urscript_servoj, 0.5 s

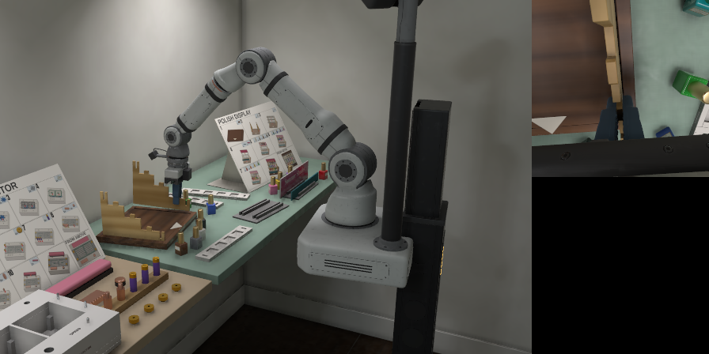R joints 9 45 92 1 41 -14, 654 -88 66, 5 0 -100, 8 -100 0, 5. Torso joints 522. Camera -242 1734 807, 29 -90 -31, -95 -31 1
servoj([0.1512, 0.7773, 1.6040, 0.0170, 0.7145, -0.2459])
rq_move(242)
set_torso([0.522])

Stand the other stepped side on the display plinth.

servoj([0.1546, 0.7847, 1.6078, 0.0234, 0.6984, -0.2585])
rq_move(254)
